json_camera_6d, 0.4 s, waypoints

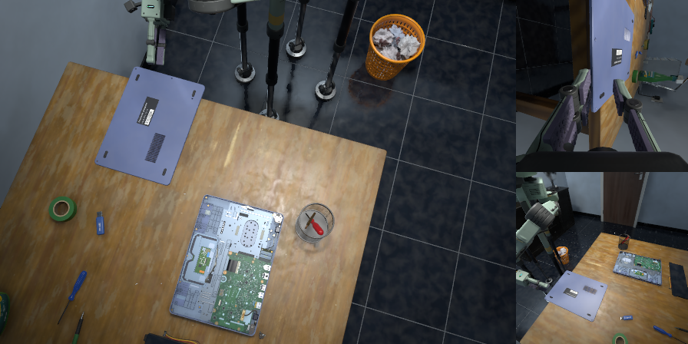R -282 -310 1158, -10 99 14, -11 13 -99, 28. Camera 1067, 0 -26 -97
{"arm": {"position": [-0.282, -0.310, 1.158], "rotation": [0.990, 0.112, -0.091, -0.106, 0.131, -0.986], "gripper": 0.028}}

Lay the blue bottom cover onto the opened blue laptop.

{"arm": {"position": [-0.282, -0.304, 1.180], "rotation": [0.990, 0.108, -0.094, -0.104, 0.088, -0.991], "gripper": 0.028}}
